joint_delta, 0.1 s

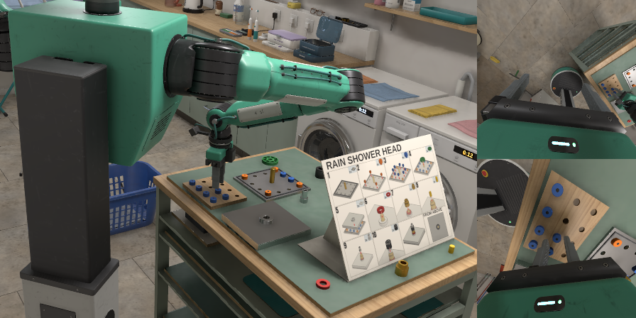R joints 75 43 -112 118 -117 69 -4, 428 -173 62, 0 -1 -100, 100 -5 0, 31. L joints 104 50 -92 95 -80 97 -134, 610 295 406, 0 0 -100, 0 -100 0, 110. Torso joints 852. Base. Camera -1070 -595 837, 89 22 -41, 27 -96 7

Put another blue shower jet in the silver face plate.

R495499499496497496498500 B500500500
